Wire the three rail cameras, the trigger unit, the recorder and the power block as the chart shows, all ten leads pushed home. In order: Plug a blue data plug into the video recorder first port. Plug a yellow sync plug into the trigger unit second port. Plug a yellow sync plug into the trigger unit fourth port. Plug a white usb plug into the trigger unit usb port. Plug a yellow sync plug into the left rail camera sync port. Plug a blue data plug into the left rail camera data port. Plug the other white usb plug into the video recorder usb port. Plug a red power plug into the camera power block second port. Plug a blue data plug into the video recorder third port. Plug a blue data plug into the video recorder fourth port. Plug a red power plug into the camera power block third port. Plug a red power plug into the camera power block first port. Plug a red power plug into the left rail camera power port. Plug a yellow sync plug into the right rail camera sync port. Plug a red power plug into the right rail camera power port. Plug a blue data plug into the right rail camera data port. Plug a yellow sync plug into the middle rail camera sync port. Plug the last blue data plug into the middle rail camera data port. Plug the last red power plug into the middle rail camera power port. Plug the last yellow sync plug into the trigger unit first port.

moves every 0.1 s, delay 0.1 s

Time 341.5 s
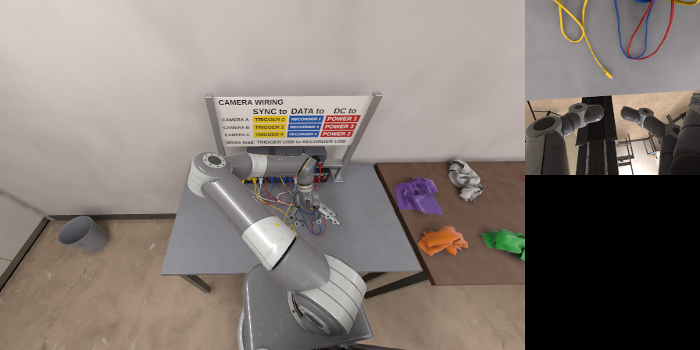C552 R551710344519586452598486515026t500474658i530625657m500523661r470625657e461608332

R500530484499471501500e474529469
R500539488499473501500e478533472
R500540493500480500500
R500535497501487500500
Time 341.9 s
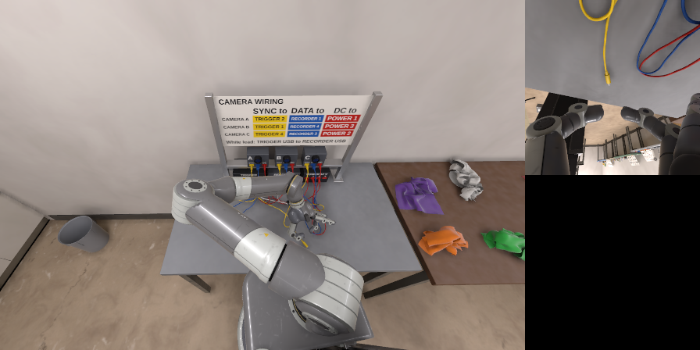C552 R552726339535586462585488551026t500474658i530625657m500523661r470625657e452621320

R500527499501491500500
R499518500501494500500
R499509500
hold
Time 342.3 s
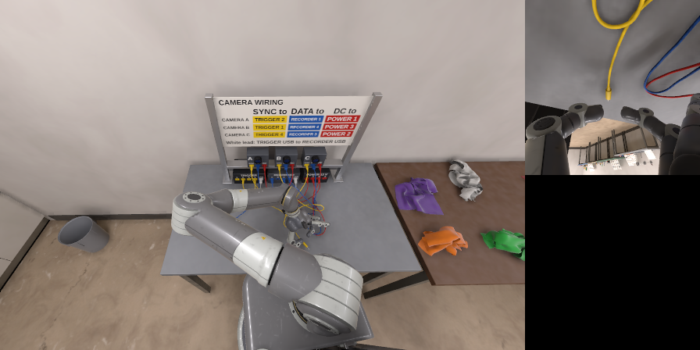C552 R552734339539586466579488559026t500474658i530625657m500523661r470625657e451627318

R500500500500500500500
hold
hold
R500508499t500505500m500494500
